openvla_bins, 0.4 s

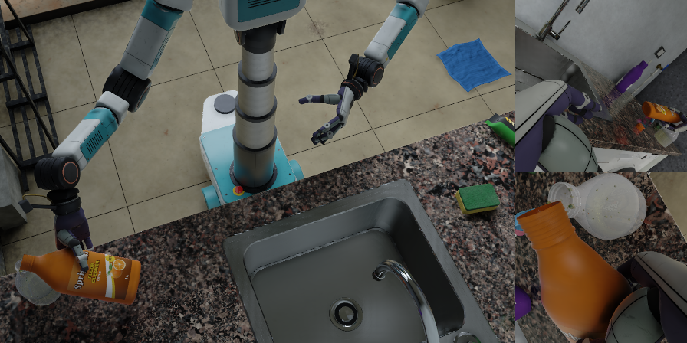R -387 218 1231, 50 83 -25, -39 48 79, 54, tips 16 13 123, 22 82 123, 4 82 123, -12 81 119, -28 74 107. L 137 -139 1470, -96 26 -1, -24 -85 46, 93, tips 15 10 122, 21 -104 119, 4 -105 123, -13 -106 120, -28 -101 99. Camera 2249, 2 -48 -88

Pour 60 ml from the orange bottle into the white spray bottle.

128 128 128 128 128 128 106 128 128 128 128 128 128 128 128 128 128 128 128 128 128 128 128 128 128 128 128 128 255 128 128 128 128 128 128 128 128 128 128 128 128 128 128 128
